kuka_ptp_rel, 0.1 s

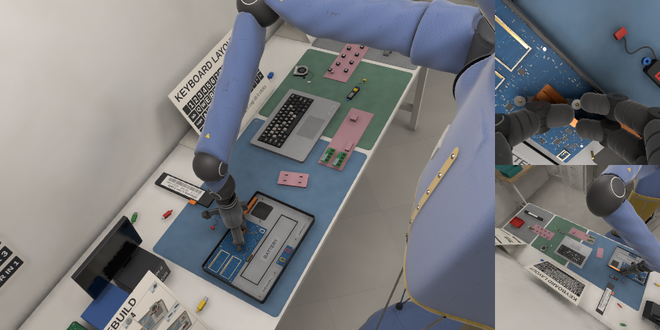R joints 92 15 -127 102 -58 -6 -124, 662 -38 24, 0 -6 -100, 49 -87 5, 3, tips 0 -15 159, 15 12 160, -15 9 159. Torso joints 818. Base. Camera 207 581 1239, 33 -55 -77, -92 -35 -14

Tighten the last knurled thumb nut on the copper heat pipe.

PTP_REL {A1 -0.77, A2 0.84, A3 1.30, A4 -0.14, A5 -0.57, A6 -0.01, A7 6.59}
GRIP(0.5)
